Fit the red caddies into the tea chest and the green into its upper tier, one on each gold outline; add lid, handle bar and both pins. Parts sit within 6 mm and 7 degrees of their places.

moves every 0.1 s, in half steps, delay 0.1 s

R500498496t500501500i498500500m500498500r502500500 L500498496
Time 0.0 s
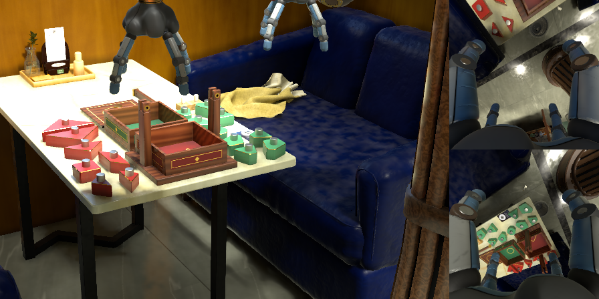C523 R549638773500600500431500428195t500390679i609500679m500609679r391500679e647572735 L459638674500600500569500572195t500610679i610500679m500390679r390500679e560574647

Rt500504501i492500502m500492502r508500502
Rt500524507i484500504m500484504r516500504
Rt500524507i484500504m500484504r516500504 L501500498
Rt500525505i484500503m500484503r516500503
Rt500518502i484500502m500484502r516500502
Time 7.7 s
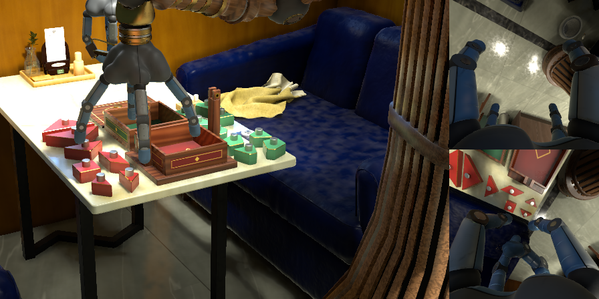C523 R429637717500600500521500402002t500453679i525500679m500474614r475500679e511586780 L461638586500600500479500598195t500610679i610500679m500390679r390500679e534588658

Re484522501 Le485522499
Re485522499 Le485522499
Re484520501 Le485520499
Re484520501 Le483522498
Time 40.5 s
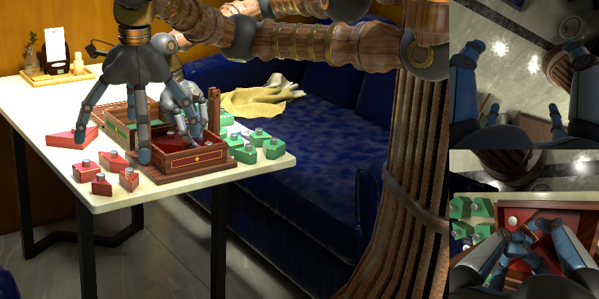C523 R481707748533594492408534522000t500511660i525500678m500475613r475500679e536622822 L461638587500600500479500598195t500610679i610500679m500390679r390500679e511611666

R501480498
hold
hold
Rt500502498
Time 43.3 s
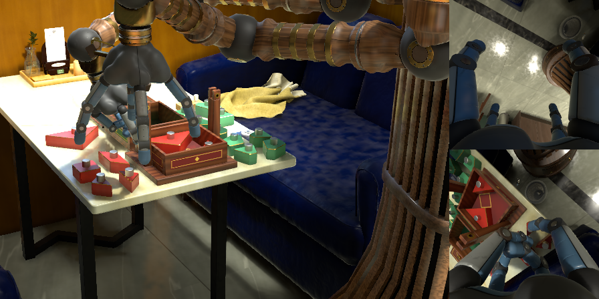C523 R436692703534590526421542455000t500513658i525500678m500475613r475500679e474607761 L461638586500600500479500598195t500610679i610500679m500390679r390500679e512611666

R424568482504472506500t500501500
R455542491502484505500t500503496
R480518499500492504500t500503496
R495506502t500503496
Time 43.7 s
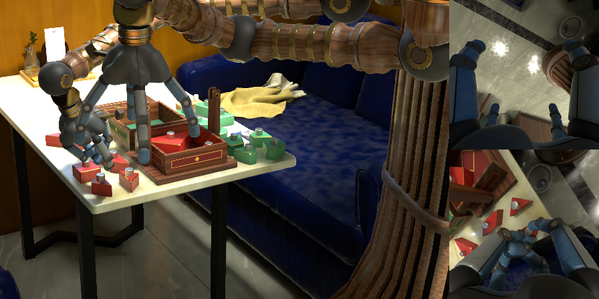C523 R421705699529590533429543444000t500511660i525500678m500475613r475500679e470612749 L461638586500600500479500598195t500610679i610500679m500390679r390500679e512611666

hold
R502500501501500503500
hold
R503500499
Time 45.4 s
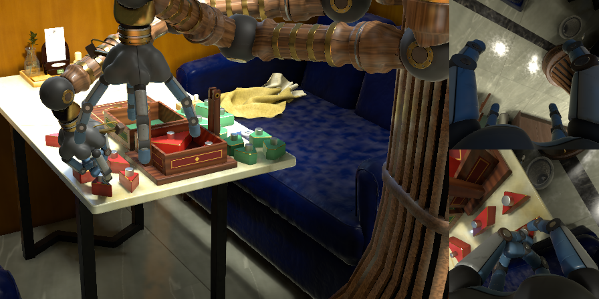C523 R420713699526590534429542443000t500512658i523499679m500475613r478500679e470616747 L461638587500600500479500598195t500610679i610500679m500390679r390500679e512611666

Rr512500494
Rt500501499r513500493
hold
Rt500501500i495502498
hold
Rt500501501
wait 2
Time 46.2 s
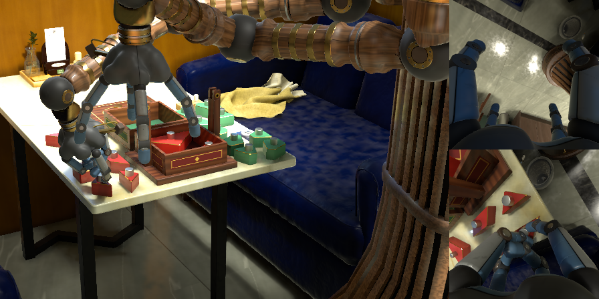C523 R420713700526590534429542443000t500513659i519499679m500475613r482500678e470616748 L461638587500600500479500598195t500610679i610500679m500390679r390500679e512611666

R503494499
R503482499
R504456502
R504428504t500503496
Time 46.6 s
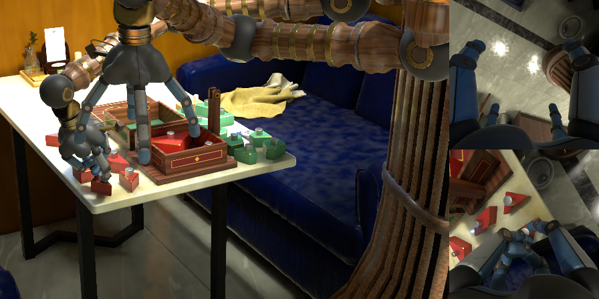C523 R420711700526590534429542443000t500511660i522501680m500475613r484501677e470615748 L461638587500600500479500598195t500610679i610500679m500390679r390500679e512611666

R507406521i492500496r508500495e502452528
R513392542i491500496r508500496e508440546
R523386571e522432573
R533388596e535434591
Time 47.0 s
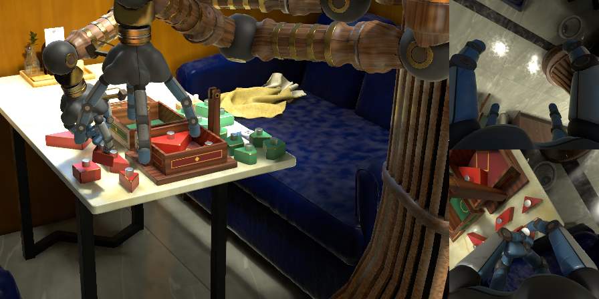C523 R422690707525591534429541443000t500513657i522501680m500475613r485501676e472604757 L461638586500600500479500598195t500610679i610500679m500390679r390500679e512611666

R542386608e546432596
R550388605e554434594
R558392600e561436588
R565406595e566436579
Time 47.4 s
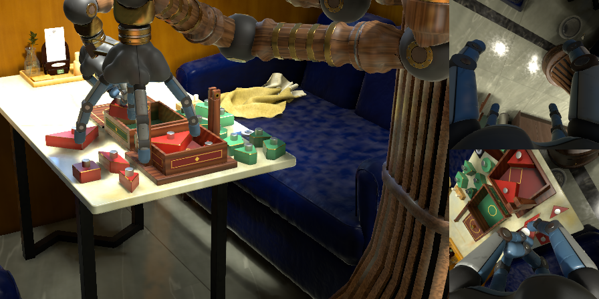C523 R434662733524591534429540443000t500513657i522501680m500475613r485501676e487584785 L461638587500600500479500598195t500610679i610500679m500390679r390500679e512611666

R572450589e568420565
R578498586e569420554
R585548580e562472555
R592586572e561524566
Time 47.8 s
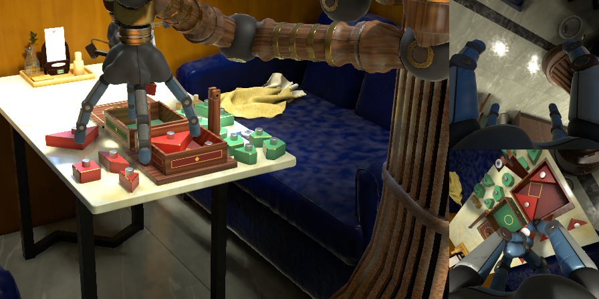C523 R448659750525591534429541443000t500514657i522501680m500475613r485501676e500570797 L461638586500600500479500598195t500610679i610500679m500390679r390500679e512611666

R597604566e559546565
R600604560e557548557
R595592547e552544548
R583572535
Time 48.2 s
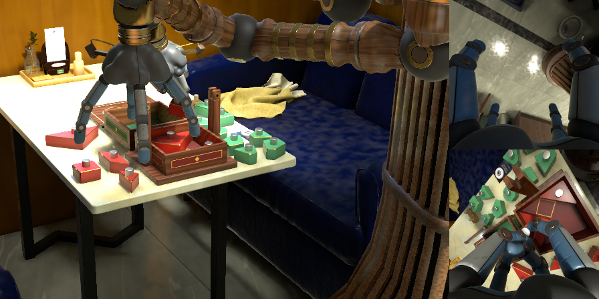C523 R472684766526590534429542443000t500512657i522501680m500475613r485501676e517579813 L461638587500600500479500598195t500610679i610500679m500390679r390500679e511611666

R556544519
R528520507
R511506501
hold
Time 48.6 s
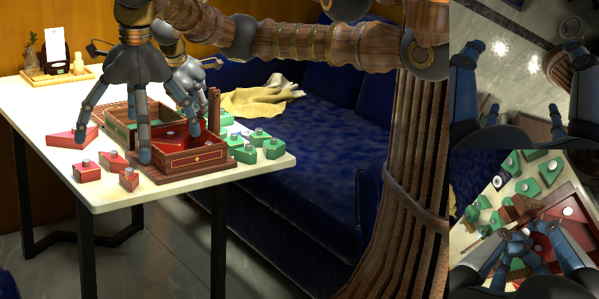C523 R480691768526590534429542443000t500513657i522501680m500475613r485501676e522583817 L461638587500600500479500598195t500610679i610500679m500390679r390500679e511611666

hold
hold
R499502502499504493500
R496508503499508488500
R497522501500506491500
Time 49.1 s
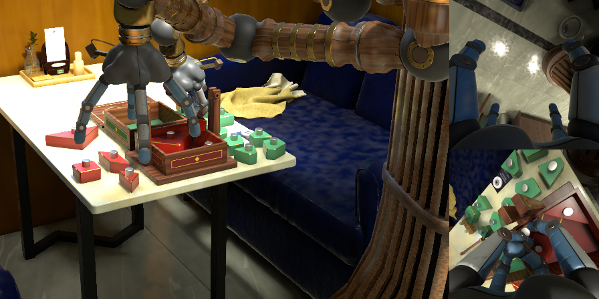C523 R480692769528590533429543444000t500513657i522501680m500475613r485501676e522583817 L461638587500600500479500598195t500610679i610500679m500390679r390500679e511611666

R501536498
R504542497
R503544499e490528497
R504542502e489528495
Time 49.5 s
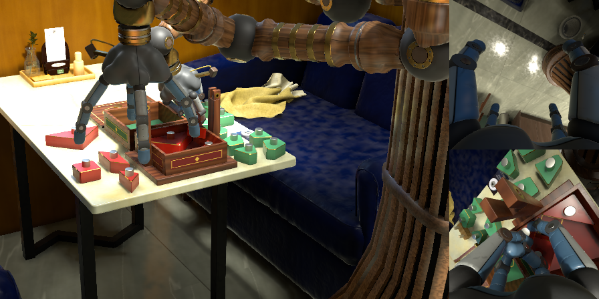C523 R480701769533589532430546446000t500512658i522501680m500475613r485501676e518591815 L461638587500600500479500598195t500610679i610500679m500390679r390500679e511611666

R503534504e497524501
R503522504e496520498
R503512504e496508498
R502506501e496504498
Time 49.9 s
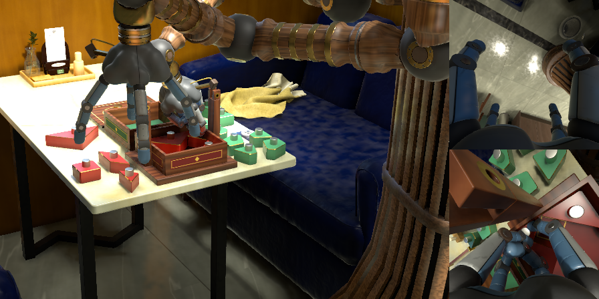C523 R480708770533589533430546446000t500513657i521500680m500475613r484501677e517594815 L461638587500600500479500598195t500610679i610500679m500390679r390500679e511611666

R503502499e498508499
Ri493501497r510500495e498506499
Rt500501500
Ri507500500r494500500
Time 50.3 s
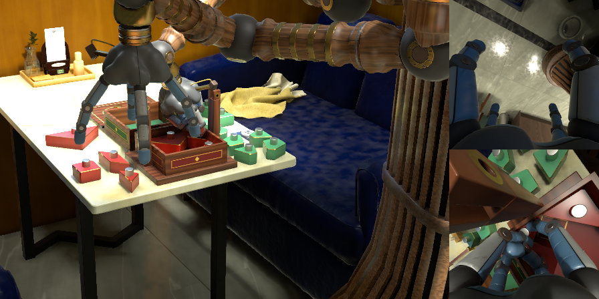C523 R480708770533589533430546446000t500513657i521500680m500475613r484500677e517594815 L461638587500600500479500598195t500610679i610500679m500390679r390500679e511611666

Rt500501501
Rt500500501r493500500
Rt500500501i507500501r493500500
Rt500500501i507500501r493500500
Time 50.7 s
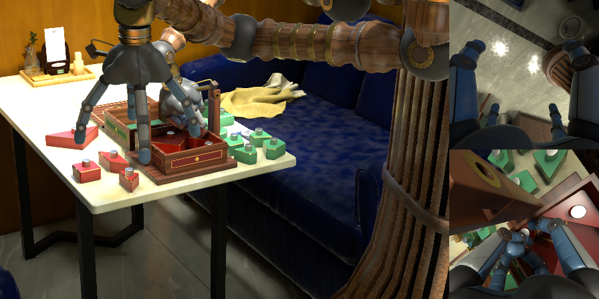C523 R480708770533589533430546446000t500512659i526499679m500475613r482500675e517595815 L461638586500600500479500598195t500610679i610500679m500390679r390500679e511611666

Rt500501500i505500502r492501501
hold
hold
Rt500503496i493501499r495501503
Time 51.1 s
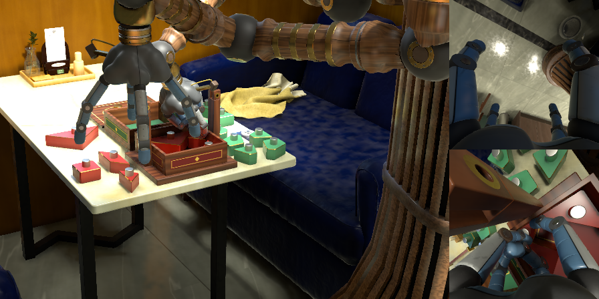C523 R480708770532589533430546446000t500511661i530499680m500475613r480500673e517595815 L461638586500600500479500598195t500610679i610500679m500390679r390500679e512611666

Ri493501500r495502503
Rt500503496r495502504
Ri497500500r494503504
Ri500500499r492504504
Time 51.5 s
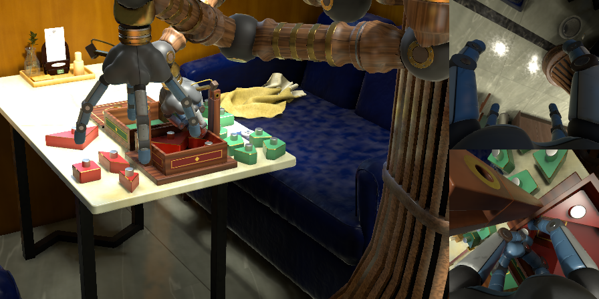C523 R480708770532589533430546446000t500512658i524500680m500475613r480500674e517594815 L461638586500600500479500598195t500610679i610500679m500390679r390500679e512611666

Ri502500500r490504505
R502500501r487504505
R500488500t500501500r485504506
R495474502497502501500
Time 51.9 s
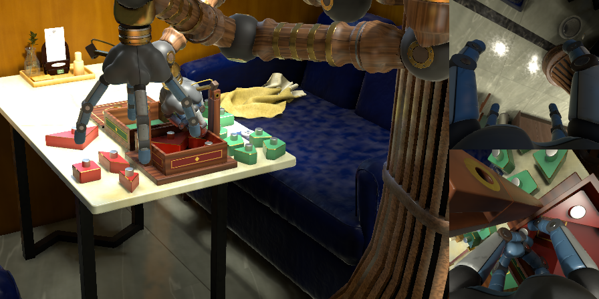C523 R480708770532589533429546446000t500513657i525500680m500475613r479501676e517594815 L461638586500600500479500598195t500610679i610500679m500390679r390500679e511611666

R475458505496512504500t500501501r490502504
R451448509491522509500t500500501r497499501
R420462514487536518500t500500501r506496497e517500511
R393482518486550524500i501500499r510496497e510516507
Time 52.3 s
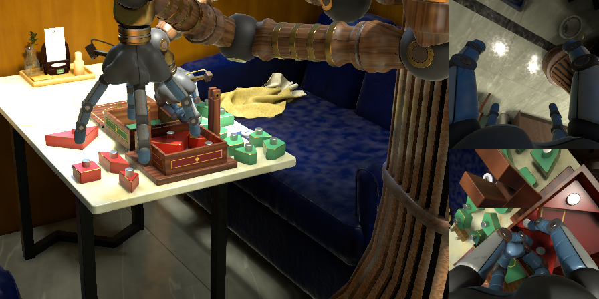C523 R471699771531592525421539453000t500511660i525500680m500475613r467503681e521591818 L461638587500600500479500598195t500610679i610500679m500390679r390500679e511611666

R378494520486556529500t500503496i502500499r509498498e504532504
R375498518488556532500t500503496r505500500e501536503
R377496519493558537500t500503496e491530496
R378496516497558538500t500503497e484522492
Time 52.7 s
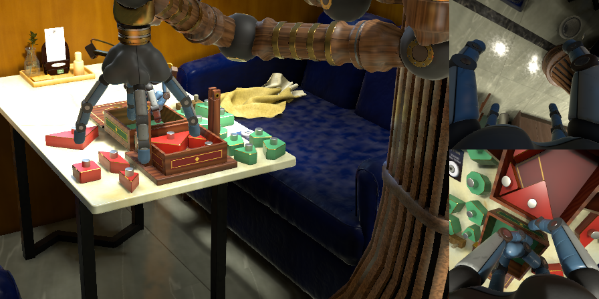C523 R447698775519598507403520484000t500512659i526500679m500475613r476500678e521596818 L461638587500600500479500598195t500610679i610500679m500390679r390500679e512610666

R378496513501558538500e476524486 Le500504500
R375496514504558538500t500502498e464522478
R376500512508558538500e453518468 Le500498500
R378502511514556536500t500501499e443518458
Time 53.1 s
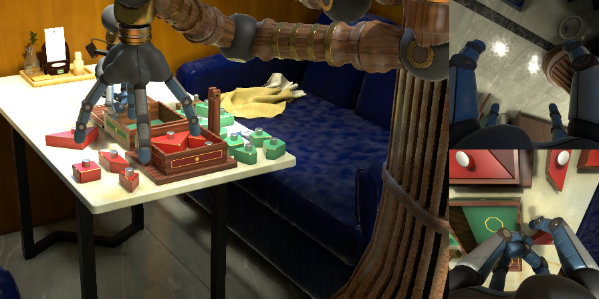C523 R415698780492600505406491534000t500513657i527500679m500475613r477500678e513601812 L461638586500600500479500598195t500610679i610500679m500390679r390500679e511611666

R389512508515552532500t500501500e436524448
R407532503514544527500e438536445
R437530502511528519500t500501501e453528455
R471528499508514511500t500500501e472524471
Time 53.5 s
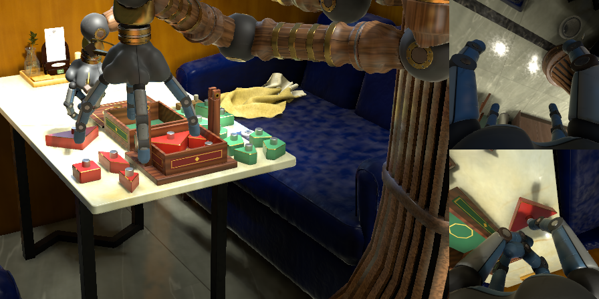C523 R393702782478596519426471561000t500513658i527500679m500475613r477500678e503604804 L461638587500600500479500598195t500610679i610500679m500390679r390500679e511610666

R491512500t500500501
R499500497t500500501
R501498498501500503500t500501500
Rt500503496
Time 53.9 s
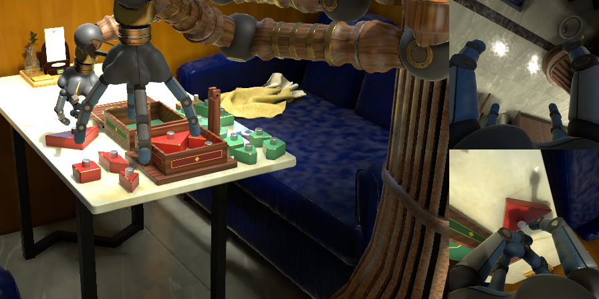C523 R388706783476594523432466565000t500511661i527500679m500475613r477500678e500607801 L461638587500600500479500598195t500610679i610500679m500390679r390500679e512611666

Rt500503496i498500500r498500501
R504496497t500503496
Rt500503497
hold
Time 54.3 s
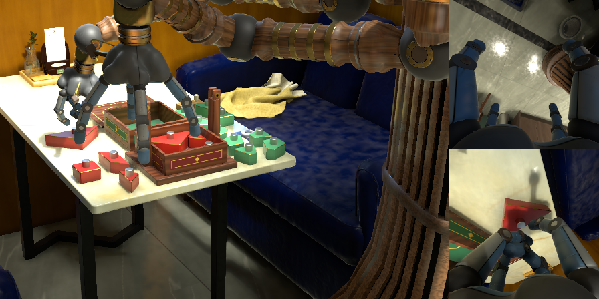C523 R388706782475594523432466565000t500512658i526500679m500475613r476500679e500607801 L461638587500600500479500598195t500610679i610500679m500390679r390500679e512611666

Rt500502498
hold
Rt500501500
Rt500501500
Rt500501500
Rt500501500
Rt500500501
Rt500500501
Rt500500502
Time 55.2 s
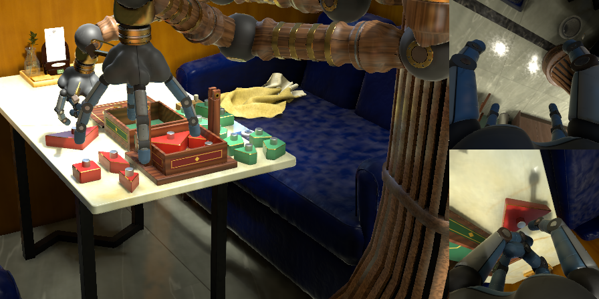C523 R388706782475594523432466565000t500512659i525500679m500475613r476500679e500607801 L461638587500600500479500598195t500610679i610500679m500390679r390500679e512611666

R503498499t500501500
R503502499t500503496
R503510499t500503496
R501522498t500503496
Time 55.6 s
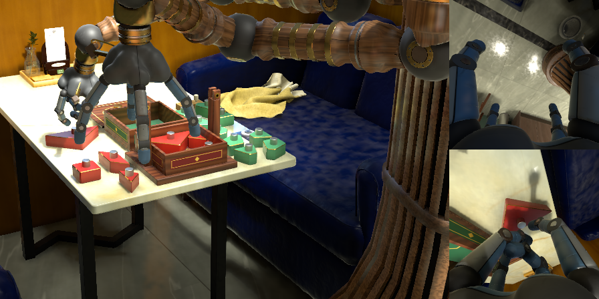C523 R388707782475594523432466565000t500511660i525500679m500475613r476500679e500607801 L461638587500600500479500598195t500610679i610500679m500390679r390500679e512611666

R501532498t500503497
R504526497
R504514497t500502498
R503504499
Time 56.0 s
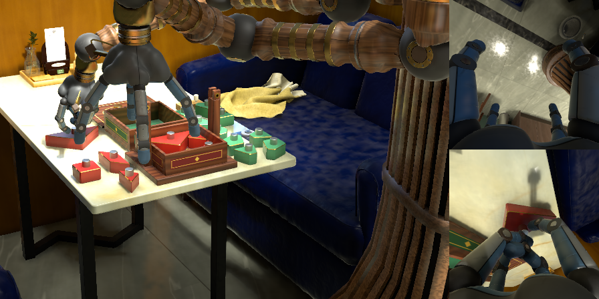C523 R388713782475594523432466565000t500513657i525500679m500475613r476500679e499612800 L461638587500600500479500598195t500610679i610500679m500390679r390500679e512611666

Rt500501499
Rt500501500
hold
Rt500501501i493500500r507500500
Rt500500501i491500498r510500497
Rt500500501i489500496r511500495
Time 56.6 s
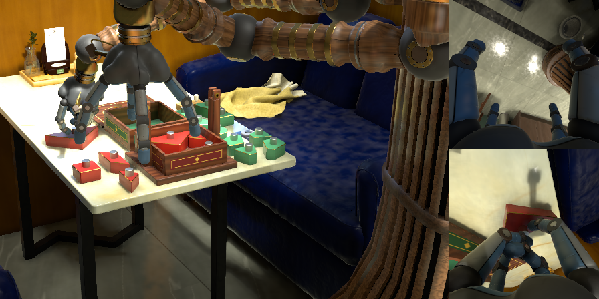C523 R388713782475594523432466565000t500513658i524500679m500475613r476500680e499612800 L461638587500600500479500598195t500610679i610500679m500390679r390500679e512611666

Rt500500501i488500494r513500493
Rt500501500i487500493r514499493
Rt500503496r514499492
Rt500503496
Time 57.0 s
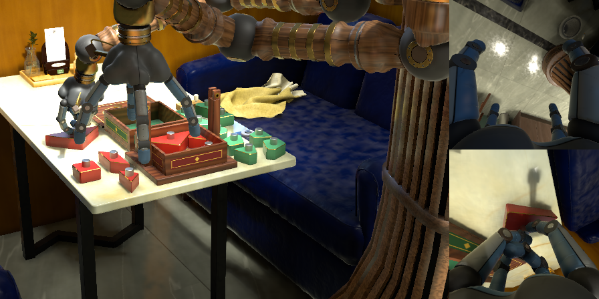C523 R388713782475594523432466565000t500510662i519500678m500475613r482500678e499612800 L461638587500600500479500598195t500610679i610500679m500390679r390500679e512611666

Rt500503496
Rt500503496i487501493
hold
hold
hold
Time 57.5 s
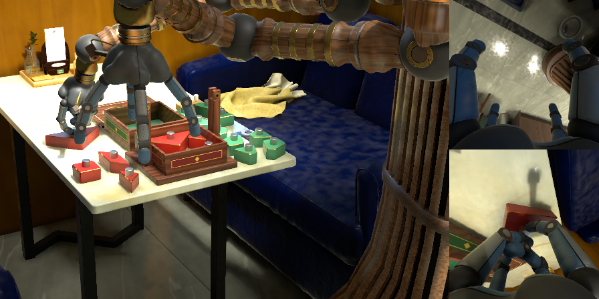C523 R388713782475594523432466565000t500513656i519500678m500475613r482499678e499612800 L461638587500600500479500598195t500610679i610500679m500390679r390500679e512611666

hold
R503494499
hold
hold
hold
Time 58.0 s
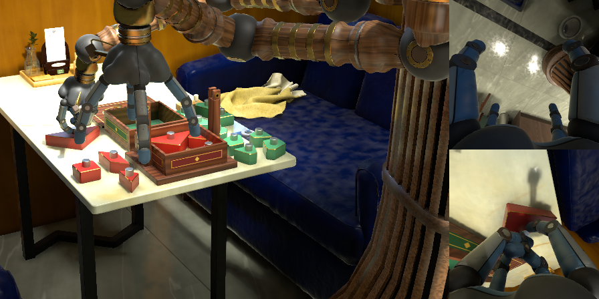C523 R388713782475594523432466565000t500514656i519500678m500475613r482499678e499612800 L461638587500600500479500598195t500610679i610500679m500390679r390500679e512611666

R504488497
R504476497e495488497
R504448497e496470500
R509418495500498500500e503456508
R529394487500486500500e524442528
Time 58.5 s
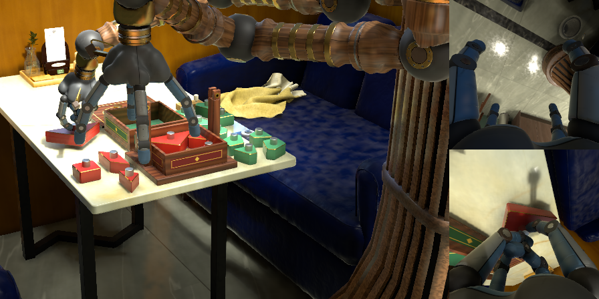C523 R388708782475594523432466564000t500513657i519500678m500475613r482499678e500608801 L461638587500600500479500598195t500610679i610500679m500390679r390500679e512611666

R551384474500470500500e544436542 Le497504496
R577380462500452500500e564428552
R596382450498440499500e580426555
R610384445499432497500e590434553
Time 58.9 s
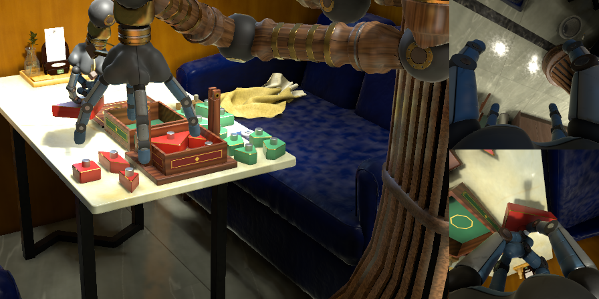C523 R399684777469594518419465547000t500513656i519500678m500475613r482499678e511592811 L461638587500600500479500598195t500610679i610500679m500390679r390500679e511611666

R614382441499428497500e593438546
R615390439499428497500e590450538
R612400440499428497500e585464531
R612430440497426496500e576486527
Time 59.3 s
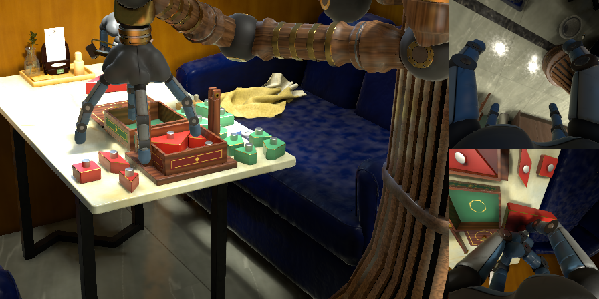C523 R426656761465594499407465493000t500514656i519500678m500475613r482499678e538574823 L461638587500600500479500598195t500610679i610500679m500390679r390500679e511611666

R611462439497426496500e565510526
R604500442497430496500e549532522
R596534447499436497500e535550520
R571568459498454499500e521566517
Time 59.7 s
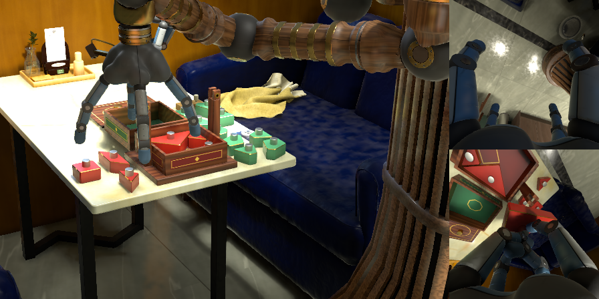C523 R447650749470594483420466450000t500514656i519500678m500475613r482499678e549576827 L461638587500600500479500598195t500610679i610500679m500390679r390500679e511611666

R544594475496472498500e505572512
R522610486499484497500e489570504
R510612494e487572503
R504598497e488564501
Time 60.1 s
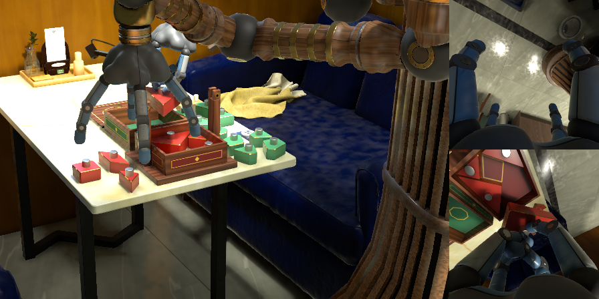C523 R458674743477594475435466432000t500513657i519500678m500475613r482499678e551595830 L461638587500600500479500598195t500610679i610500679m500390679r390500679e511611666

R504584497e492554498 Le500498500
R504556497e494536499
R503524499
R503506499
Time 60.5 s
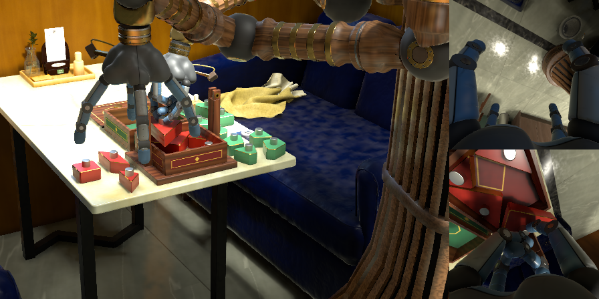C523 R458690743477594475435466432000t500513656i519500678m500475613r482499678e550603829 L461638587500600500479500598195t500610679i610500679m500390679r390500679e511611666

hold
hold
hold
R500500500500490500500
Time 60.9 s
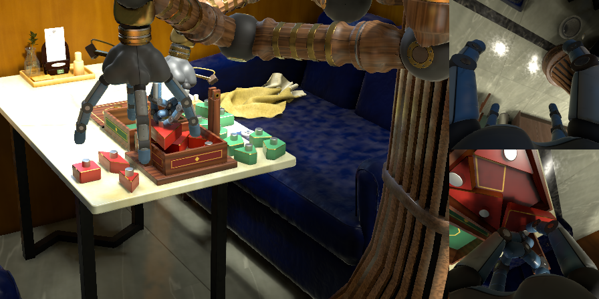C523 R459691743477594476435466432000t500514656i519500678m500475613r482499678e550603829 L461638587500600500479500598195t500610679i610500679m500390679r390500679e511611666

R497506501500482500500
R500522500500488500500
R503536499
R503544499
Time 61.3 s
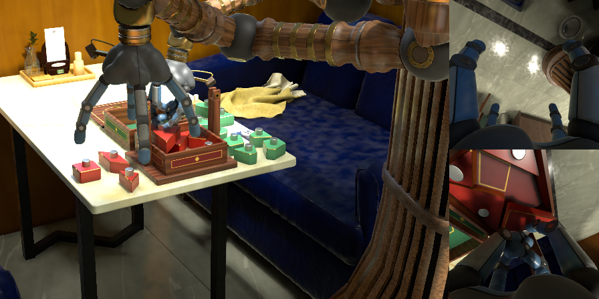C523 R458696743479594473441466426000t500513657i519500678m500475613r482499678e549606829 L461638587500600500479500598195t500610679i610500679m500390679r390500679e511611666

R503546499e492532494
R501542498499500502500e494526495
R498536499
R498524499
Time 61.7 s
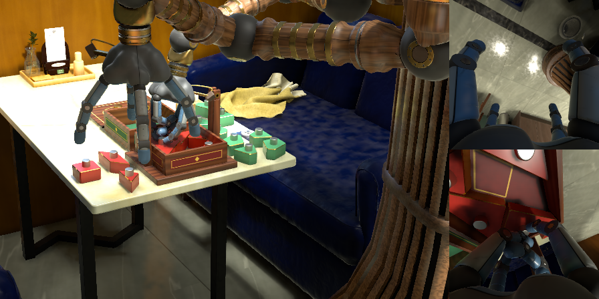C523 R458706743479594473442466427000t500513656i519500678m500475613r482499678e549612828 L461638587500600500479500598195t500610679i610500679m500390679r390500679e511611666

R499512497
R500504500
hold
hold
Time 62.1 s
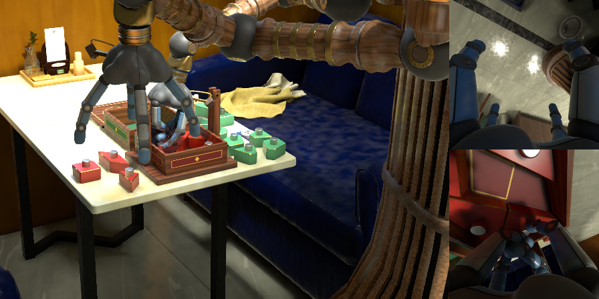C523 R457709743479594473442466427000t500514656i519500678m500475613r482499678e548614828 L461638587500600500479500598195t500610679i610500679m500390679r390500679e511611666

Rt500500501i506500500r494500500
Rt500500502
Rt500500502i507500500r493500500
Rt500500502r493500500
Ri501500500r497501501
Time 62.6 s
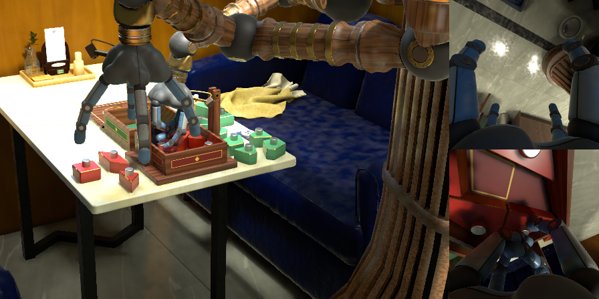C523 R457708743479594473442466427000t500512659i524500678m500475613r477499677e548614828 L461638587500600500479500598195t500610679i610500679m500390679r390500679e511611666

Rt500503496r500501501
Rt500503496i499500501
Rt500503496r501500501
Rt500502497
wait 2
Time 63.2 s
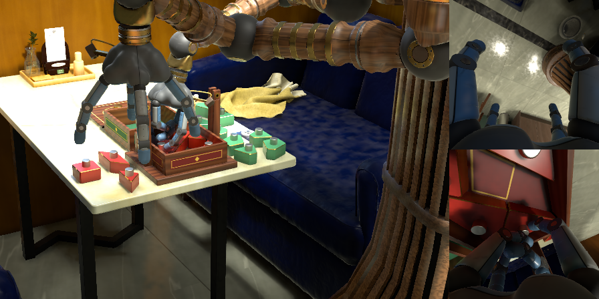C523 R457708743479594473442466427000t500513656i525500679m500475613r475500679e548614828 L461638587500600500479500598195t500610679i610500679m500390679r390500679e511611666

hold
Rt500501500
R501500498
Rt500501501
hold
Rt500501501r500501500
Rt500500501r501501500
Rt500500501
R503492499i499499500
R503480499t500503496
